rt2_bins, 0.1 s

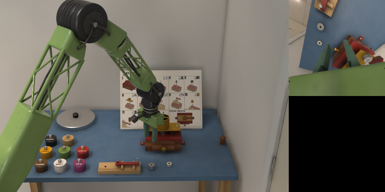R 776 -100 105, 0 0 -100, 14 99 0, 38. Base. Camera -285 -900 1002, 70 55 -46, 61 -79 -1

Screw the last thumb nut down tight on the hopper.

0 123 124 123 128 129 154 162 128 128 128
